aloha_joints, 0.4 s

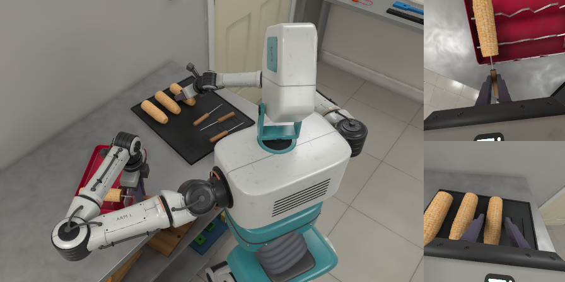R joints 87 4 -105 53 -118 42 52, 743 13 32, 68 19 -71, 27 -96 0, 61. L joints 130 91 -126 136 93 -94 104, 290 351 65, 0 0 -100, 85 -52 0, 15. Torso joints 329. Base. Camera -488 435 1134, 62 -28 -73, -42 -91 -2
[2.277, 1.580, -2.194, 2.376, 1.628, -1.636, 1.819, 0.12, 1.522, 0.066, -1.830, 0.921, -2.059, 0.733, 0.908, 0.48, 0.329, 0.000, 0.000, 0.000]

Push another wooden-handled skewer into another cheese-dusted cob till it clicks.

[2.277, 1.579, -2.193, 2.377, 1.627, -1.636, 1.820, 0.28, 1.523, 0.066, -1.830, 0.923, -2.059, 0.733, 0.910, 0.28, 0.329, 0.000, 0.000, 0.000]
